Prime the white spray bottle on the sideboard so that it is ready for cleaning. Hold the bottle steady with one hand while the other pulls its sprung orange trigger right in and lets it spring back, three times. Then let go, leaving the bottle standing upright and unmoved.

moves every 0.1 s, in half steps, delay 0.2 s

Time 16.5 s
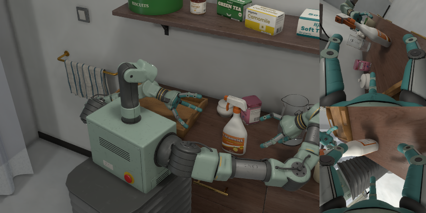C533 R605753581440568541528566430124t500430647i561535647m439535647e603732500 L532747621584523451447549431142t500582647i571459647m429459647e416759651

done
